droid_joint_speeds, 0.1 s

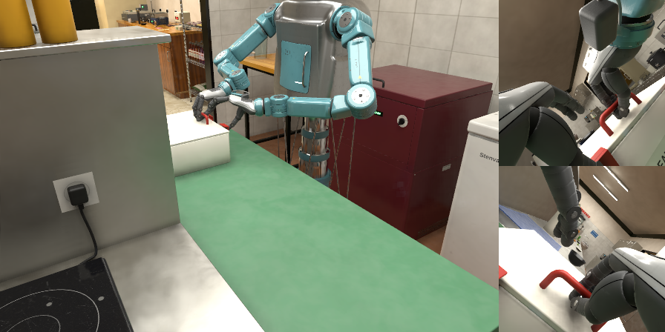R joints 56 17 -82 97 -14 -78 85, 555 -18 136, 51 1 -86, 86 0 51, 0, tips 15 45 122, 21 53 126, 4 48 125. L joints 29 41 -58 108 -47 -21 90, 514 73 154, 64 -42 -64, -54 35 -77, 83, tips 15 2 124, 21 -96 126, 4 -96 126. Torso joints 370. Base. Camera 1095 1280 601, -45 -78 -44, -86 51 -3

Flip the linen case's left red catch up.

[0.00, 0.00, 0.00, 0.00, 0.00, 0.00, 0.00, 1.00, 0.000, 0.000, 0.000, 0.000, 0.000, 0.000, 0.000, 0.000, 0.000, 0.04, -0.02, -0.02, -0.03, 0.04, 0.00, -0.02, 0.14, 0.000, 0.000, 0.000, 0.000, 0.000, 0.000, 0.000, 0.000, 0.000, 0.000, 0.000, 0.000, 0.00]
